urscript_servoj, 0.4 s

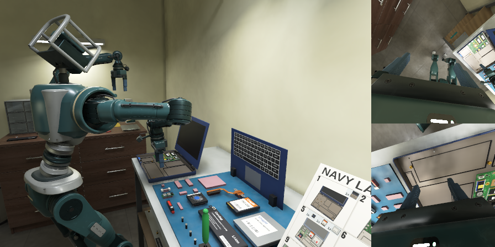R joints 94 65 -115 132 -107 74 -81, 334 -250 66, 6 -3 -100, 50 87 0, 70. L joints 142 37 -124 80 -52 99 -146, 472 250 406, 0 0 -100, 0 -100 0, 110. Torso joints 406. Base. Camera -380 -999 490, 76 62 -21, 63 -78 -1
servoj([1.6478, 1.1374, -2.0062, 2.3040, -1.8698, 1.2857, -1.4096]) # right
rq_move(94) # right
servoj([2.4705, 0.6448, -2.1578, 1.4010, -0.9060, 1.7234, -2.5448]) # left
rq_move(0) # left
set_torso([0.406])
set_base([0.000, 0.000, 0.0000])

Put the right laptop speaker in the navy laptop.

servoj([1.6531, 1.6149, -2.0203, 2.3684, -1.8912, 1.3084, -1.8151]) # right
